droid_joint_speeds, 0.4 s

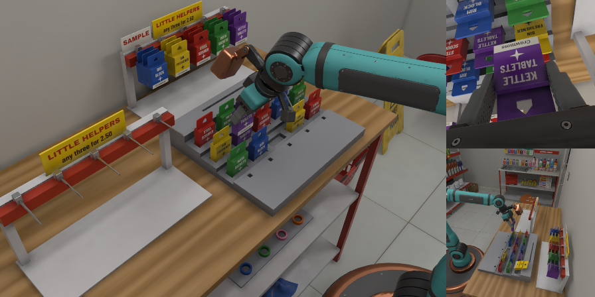R joints 6 -16 112 -8 56 17, 594 -86 194, 45 -17 -88, 35 94 -1, 57. Camera 313 716 854, 28 -68 -68, -91 -40 2

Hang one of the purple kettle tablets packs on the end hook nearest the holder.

[-0.44, 0.17, -0.12, -0.22, 0.07, 0.51, 0.50]
